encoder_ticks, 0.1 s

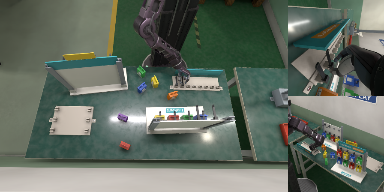R joints 33 34 -105 82 -54 -34 59, 393 -72 49, 67 -14 -73, 21 98 1, 10, tips 13 23 104, 13 55 105, 6 37 62, -8 34 55, -18 33 49. Torso joints 823. Base. Camera 746 -446 920, -33 11 -94, 20 98 4
2428,2434,854,2982,1435,1665,2721,10,13,23,104,13,55,105,6,37,62,-8,34,55,-18,33,49,823,0,0,2048

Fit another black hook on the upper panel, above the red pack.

2422,2417,867,2933,1401,1690,2759,14,13,21,105,13,59,105,6,37,63,-8,34,56,-18,33,51,823,0,0,2048
